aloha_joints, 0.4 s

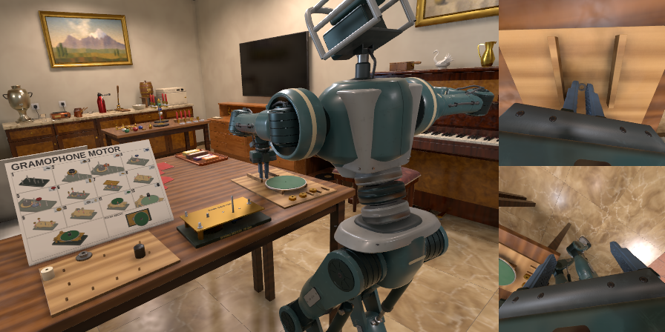R joints 112 99 -100 136 -83 101 -106, 267 -371 975, 0 0 -100, -58 -82 0, 101. L joints 86 0 -108 46 99 -74 36, 576 17 820, 1 0 -100, -17 -98 -1, 14. Torso joints 362. Base. Camera -621 671 1272, 86 -42 -28, -45 -89 -6
[1.495, -0.005, -1.889, 0.803, 1.733, -1.289, 0.623, 0.13, 1.961, 1.723, -1.740, 2.378, -1.449, 1.764, -1.857, 0.92, 0.362, 0.000, 0.000, 0.000]

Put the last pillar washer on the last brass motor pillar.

[1.543, 0.011, -1.923, 0.845, 1.781, -1.288, 0.644, 0.11, 1.962, 1.724, -1.739, 2.379, -1.447, 1.766, -1.856, 0.92, 0.362, 0.000, 0.000, 0.000]
